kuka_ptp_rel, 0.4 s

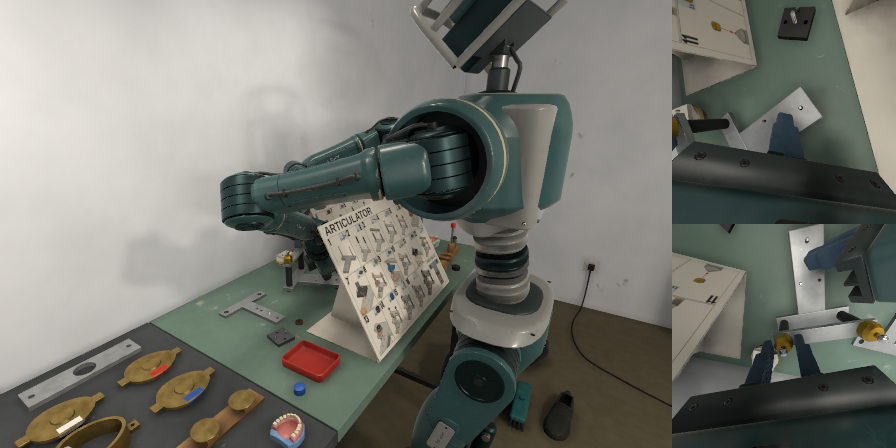R joints 89 5 -112 61 -80 72 -152, 542 -25 106, 0 -1 -100, -44 90 -1, 30. L joints 77 28 -114 101 -120 31 -33, 429 -5 33, 19 -51 -84, -82 39 -42, 0. Torso joints 484. Base. Camera -141 768 510, 54 -78 -32, -82 -57 -1

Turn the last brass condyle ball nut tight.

R: PTP_REL {A1 -0.04, A2 0.21, A3 0.12, A4 0.44, A5 -0.36, A6 -0.09, A7 -3.26}
